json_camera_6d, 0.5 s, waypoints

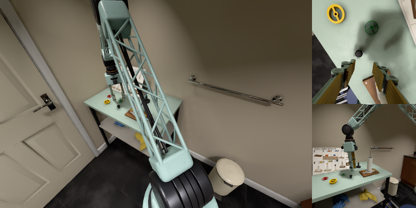R -321 -37 1053, 6 84 54, 92 -26 30, 54. Camera 740, 0 -77 -63
{"arm": {"position": [-0.321, -0.037, 1.053], "rotation": [-0.392, -0.475, 0.788, 0.918, -0.259, 0.300], "gripper": 0.054}}

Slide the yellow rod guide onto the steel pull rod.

{"arm": {"position": [-0.480, -0.071, 1.133], "rotation": [-0.396, -0.579, 0.713, 0.918, -0.251, 0.306], "gripper": 0.080}}
